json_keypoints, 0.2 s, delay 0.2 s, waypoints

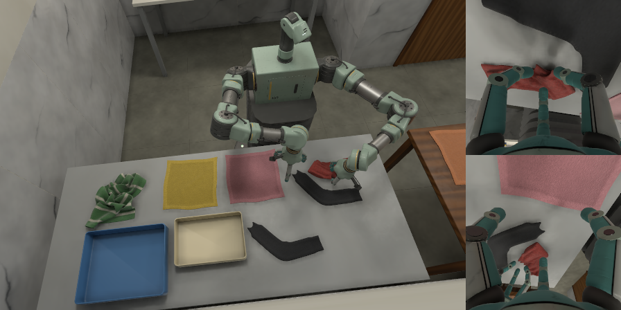R 429 -27 914, 0 0 -100, -96 29 0, 129, tips 0 -73 147, 63 36 147, -63 36 147. L 476 195 849, -18 -6 -98, 76 -64 -10, 39, tips 0 28 147, 24 -14 147, -24 -14 147. Base. Camera 956 -269 2029, -48 0 -88, 9 99 -5
{"right": {"points": [429.0, -26.4, 1033.5, 500.4, -48.7, 913.6, 357.5, -4.8, 913.5], "thumb": [0.0, -73.0, 146.6], "index": [62.8, 36.2, 147.1], "middle": [-63.0, 36.3, 147.0]}, "left": {"points": [498.1, 201.8, 966.5, 498.5, 175.4, 845.7, 453.5, 213.6, 851.9], "thumb": [0.0, 27.8, 146.7], "index": [23.7, -13.6, 146.6], "middle": [-24.4, -13.8, 146.8]}, "base": [0.0, 0.0, 0.000]}

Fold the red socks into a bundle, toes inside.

{"right": {"points": [428.9, -27.4, 1033.5, 500.4, -50.0, 913.5, 357.1, -6.1, 913.5], "index": [63.1, 36.4, 147.0], "middle": [-63.3, 36.5, 146.9]}, "left": {"points": [499.0, 198.1, 965.3, 499.5, 171.4, 844.5, 454.4, 210.0, 850.5], "thumb": [0.0, 28.4, 146.3], "index": [23.9, -13.9, 146.4], "middle": [-23.8, -14.1, 146.1]}, "base": [-0.8, 0.0, 0.000]}
